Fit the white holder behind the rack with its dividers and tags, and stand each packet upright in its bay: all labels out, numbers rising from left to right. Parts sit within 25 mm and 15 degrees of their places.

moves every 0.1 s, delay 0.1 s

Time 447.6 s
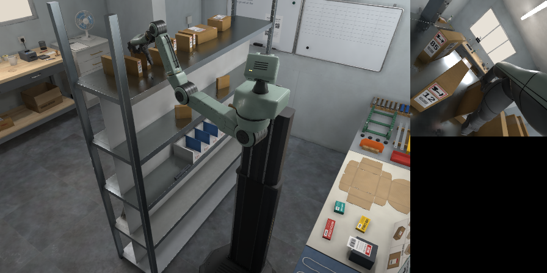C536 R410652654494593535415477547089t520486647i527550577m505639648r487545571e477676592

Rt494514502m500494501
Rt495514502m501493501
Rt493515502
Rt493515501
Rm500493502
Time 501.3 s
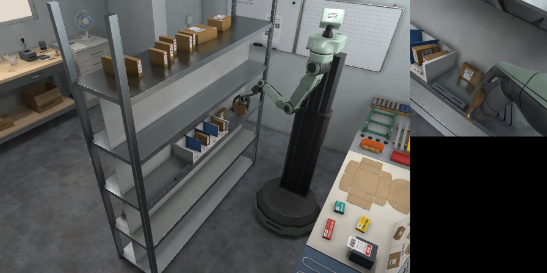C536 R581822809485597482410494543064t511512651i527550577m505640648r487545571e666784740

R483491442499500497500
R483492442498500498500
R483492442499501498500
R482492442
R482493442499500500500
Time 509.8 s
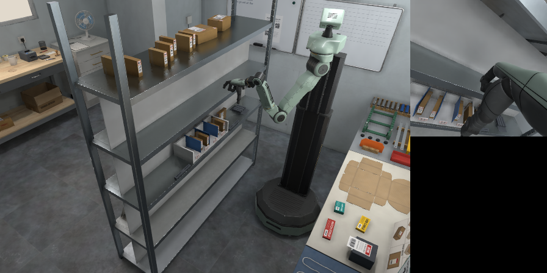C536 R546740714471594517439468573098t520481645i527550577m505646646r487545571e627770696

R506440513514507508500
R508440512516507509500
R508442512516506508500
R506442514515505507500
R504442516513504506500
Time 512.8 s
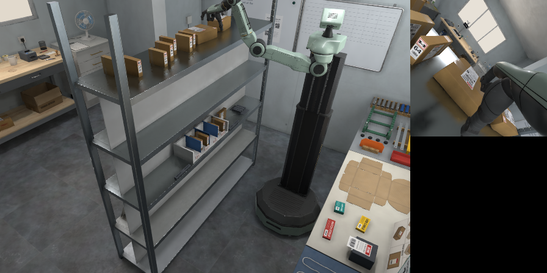C536 R513640775494593536416476548098t520481645i527550577m505646646r487545571e587666734

hold
hold
R500500500
hold
B502500500
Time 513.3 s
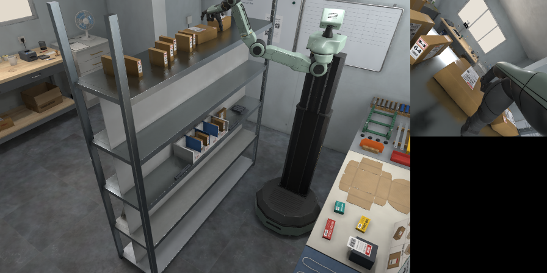C536 R512640775494593536416476548098t520481645i527550577m505646646r487545571e587666734

B509500500
B520500500
B532500500
B542500500
B549500500
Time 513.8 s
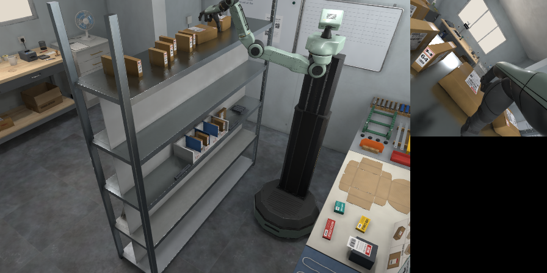C536 R507640768494593535416476549098t520481645i527550577m505646646r487545571e583666727

R498501496500500500500 B554500500
B555500500
B553500500
B548500500
B541500500
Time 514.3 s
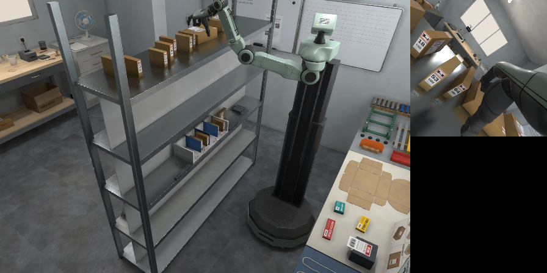C536 R489641743494593536416476548098t520481645i527550577m505646646r487545571e566666704

B531500500
B520500500
hold
hold
R504498505
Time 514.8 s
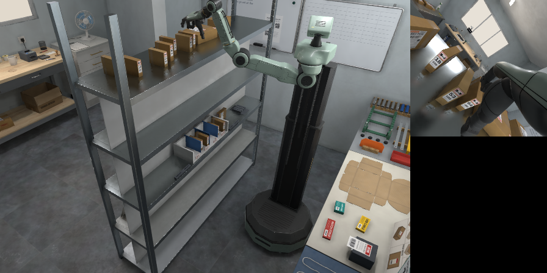C536 R481641732494593536416476548098t520481645i527550577m505646646r487545571e557666692

hold
hold
hold
R496494502496499503500
R494487510491497507500
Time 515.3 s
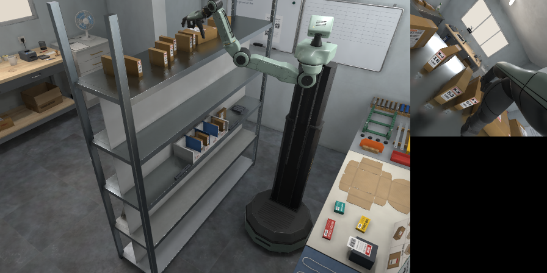C536 R481640733493594535416476548098t520481645i527550577m505646646r487545571e557666692

R493479517487495510500
R491476518483493513500
R488482517481493513500
R485493516482494512500
R487502512486495510500
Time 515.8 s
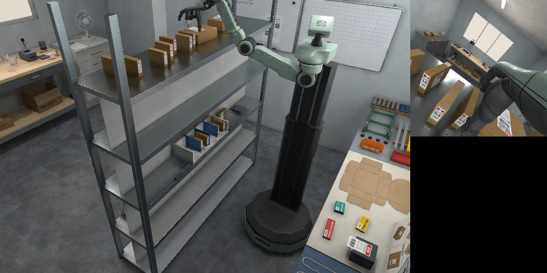C536 R475631740473596506416474547098t520481645i527550577m505646646r487545571e565654705

R492508508490496507500
R496506504494498504500
hold
hold
hold
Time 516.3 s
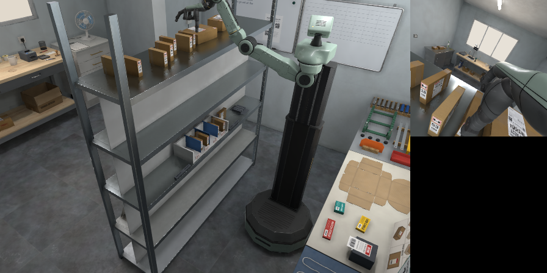C536 R471633743466594492416473547098t520481645i527550577m505646646r487545571e568655713

R501500500
Rt500504501m500495501
Rt500501501
Rt500501500m500496501
Rt500500501m500498501
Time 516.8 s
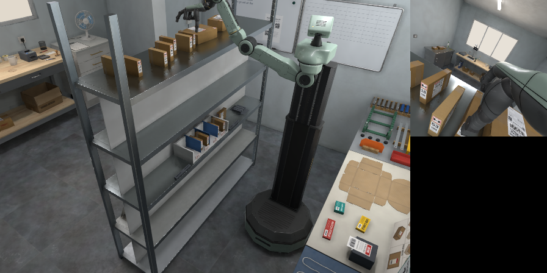C536 R472633743465594492416473547094t520483646i527550577m505642647r487545571e568655713

Rt500499500
hold
Rt500499500
hold
hold
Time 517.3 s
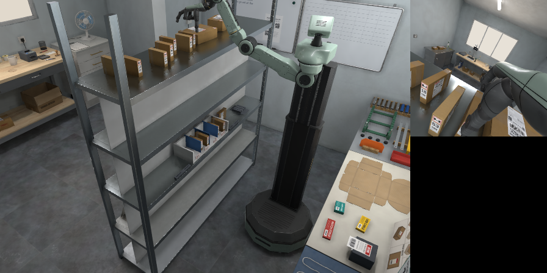C536 R472633742465594492416473547095t520482646i527550577m505640648r487545571e568655713

hold
Rt500499500
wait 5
R501499500
hold
hold
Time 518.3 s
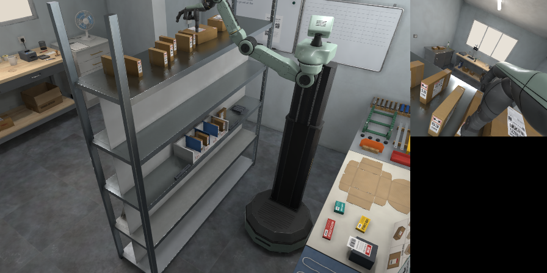C536 R472633743465594492416473547095t520481645i527550577m505640648r487545571e568655713

hold
R500508500
R499516501
R498521502
R498522503
R499523502
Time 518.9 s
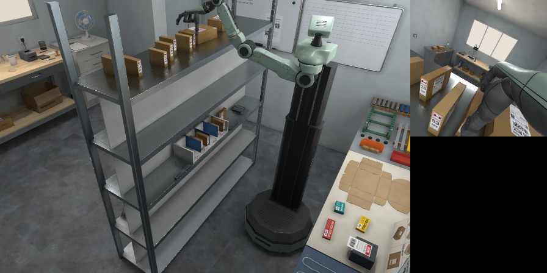C536 R471639743465593493416472547095t520481645i527550577m505640648r487545571e566662714

R501522500
R503520499
R503516498
R502509498
hold
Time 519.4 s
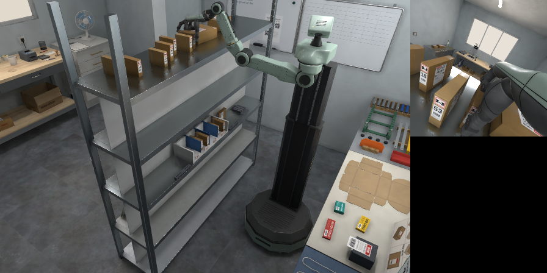C536 R472650743465593493416472547095t520481645i527550577m505640648r487545571e564676715

hold
hold
Rm500499499
Rm500500499
Rt498508502m500494502
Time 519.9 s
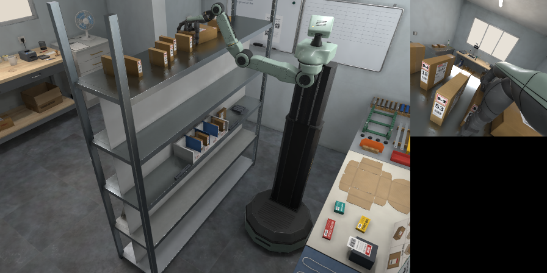C536 R472651743465594492416473547095t520481645i527550577m505640647r487545571e564677715

Rt496514503m500493502
Rt494518504m500501501
Rt494514503m500495501
Rt493515502m500493502
Rt492515501m500493502
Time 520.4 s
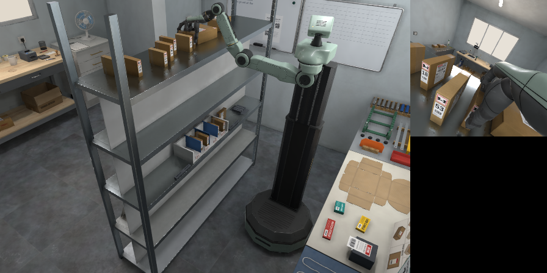C536 R472651743465594492416473547079t514496649i527550577m505638648r487545571e564676715

Rt491515501
Rt494514501m500492502
R500501501500499501500t500512502m500490503
Rt506511502
hold
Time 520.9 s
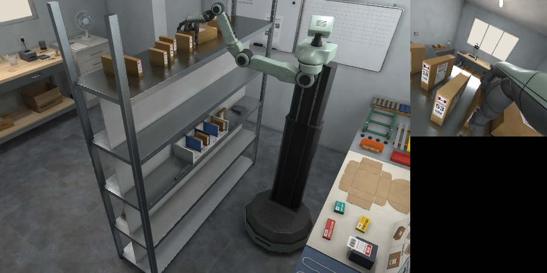C536 R472651743465593492416473546078t509498649i527550577m505640648r487545571e564676715

hold
hold
R499488499
R500476499
R501469499501501501500
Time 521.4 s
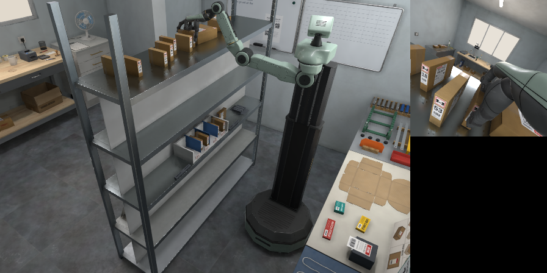C536 R472647743465593492416473546078t513498649i527550577m505639648r487545571e564674716

R503471499502504500500
R505480496505511500500
R506490491509518500500
R511497484511520499500
R516500479511520499500
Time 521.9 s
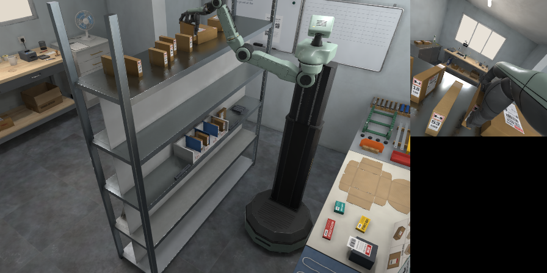C536 R474637742465594507426468559078t514498649i527550577m504639648r487545571e563665708

R523502477511520499500
R533504473511519498500
R540507468511518497500
R543511463510515497500
R546514460509512496500
